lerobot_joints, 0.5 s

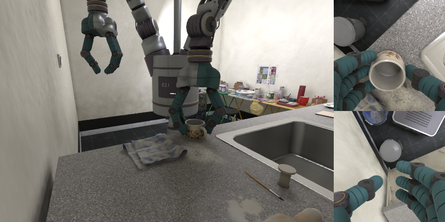R joints -6 22 -2 122 -30 41 -83, 552 -198 253, 1 0 -100, -34 94 0, 28, tips 0 -29 232, 37 27 234, 0 27 234, -37 27 234. L joints 20 46 13 108 -56 36 -50, 636 265 47, 0 -1 -100, -4 100 -1, 72, tips 0 48 231, 37 -40 233, 0 -53 235, -37 -39 233. Torso joints 267. Camera 1263 363 288, -91 -31 -28, -32 95 0
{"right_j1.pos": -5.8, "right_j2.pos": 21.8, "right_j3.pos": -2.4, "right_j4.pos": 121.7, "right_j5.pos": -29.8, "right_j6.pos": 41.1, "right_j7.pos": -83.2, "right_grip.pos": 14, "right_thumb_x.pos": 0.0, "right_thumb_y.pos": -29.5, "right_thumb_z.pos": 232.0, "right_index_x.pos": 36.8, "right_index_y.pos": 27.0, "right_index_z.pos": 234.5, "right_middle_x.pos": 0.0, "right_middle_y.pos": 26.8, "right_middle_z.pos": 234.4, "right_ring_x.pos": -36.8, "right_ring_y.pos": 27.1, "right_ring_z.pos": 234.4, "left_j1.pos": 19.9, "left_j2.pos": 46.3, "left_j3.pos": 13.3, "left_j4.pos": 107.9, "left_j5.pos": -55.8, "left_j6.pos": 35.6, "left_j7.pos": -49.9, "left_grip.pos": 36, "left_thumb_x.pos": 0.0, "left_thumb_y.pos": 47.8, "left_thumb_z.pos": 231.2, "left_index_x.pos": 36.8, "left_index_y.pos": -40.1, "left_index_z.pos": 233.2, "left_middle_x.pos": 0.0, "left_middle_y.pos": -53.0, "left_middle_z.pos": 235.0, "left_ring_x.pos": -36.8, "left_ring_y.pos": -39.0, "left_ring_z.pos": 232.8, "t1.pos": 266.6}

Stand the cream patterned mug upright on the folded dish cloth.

{"right_j1.pos": -5.8, "right_j2.pos": 21.9, "right_j3.pos": -2.4, "right_j4.pos": 121.7, "right_j5.pos": -29.8, "right_j6.pos": 41.1, "right_j7.pos": -83.3, "right_grip.pos": 14, "right_thumb_x.pos": 0.0, "right_thumb_y.pos": -29.6, "right_thumb_z.pos": 232.0, "right_index_x.pos": 36.9, "right_index_y.pos": 27.1, "right_index_z.pos": 234.4, "right_middle_x.pos": 0.0, "right_middle_y.pos": 27.7, "right_middle_z.pos": 234.6, "right_ring_x.pos": -36.9, "right_ring_y.pos": 26.9, "right_ring_z.pos": 235.1, "left_j1.pos": 19.5, "left_j2.pos": 43.6, "left_j3.pos": 16.7, "left_j4.pos": 106.1, "left_j5.pos": -51.7, "left_j6.pos": 40.9, "left_j7.pos": -52.5, "left_grip.pos": 29, "left_thumb_x.pos": 0.0, "left_thumb_y.pos": 34.6, "left_thumb_z.pos": 228.7, "left_index_x.pos": 36.9, "left_index_y.pos": -38.0, "left_index_z.pos": 233.0, "left_middle_x.pos": 0.0, "left_middle_y.pos": -33.9, "left_middle_z.pos": 231.9, "left_ring_x.pos": -36.9, "left_ring_y.pos": -38.6, "left_ring_z.pos": 232.9, "t1.pos": 266.5}
